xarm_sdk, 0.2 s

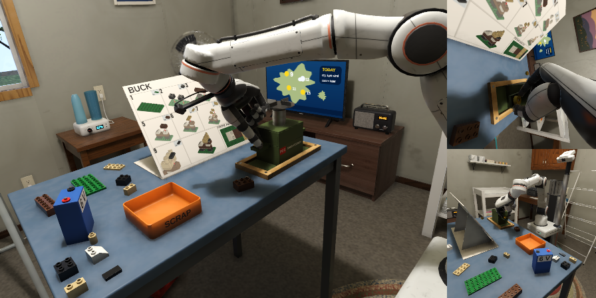R 603 89 97, -38 -33 -86, 66 -75 0, 13, tips 21 42 176, 22 89 178, 8 62 105, -14 57 94, -30 55 85. Base. Camera 57 679 398, 71 -60 -37, -67 -74 -9
arm.set_servo_cartesian([603.5, 88.7, 96.9, -179.7, 30.2, 41.3])
arm.set_gripper_position(78)
arm.move_thumb(21.3, 41.9, 176.4)
arm.move_index(22.5, 89.3, 178.3)
arm.move_middle(8.2, 62.1, 105.0)
arm.move_ring(-13.9, 57.2, 93.6)
arm.move_little(-30.1, 55.4, 84.8)
base.move(0.0, 0.0, 0.0)

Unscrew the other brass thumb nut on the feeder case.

arm.set_servo_cartesian([602.4, 89.8, 96.4, -179.5, 29.8, 52.4])
arm.set_gripper_position(0)
arm.move_thumb(22.3, 54.9, 173.4)
arm.move_index(23.5, 80.3, 175.3)
arm.move_middle(9.2, 62.1, 100.0)
arm.move_ring(-13.9, 57.2, 89.6)
arm.move_little(-29.1, 55.4, 80.8)
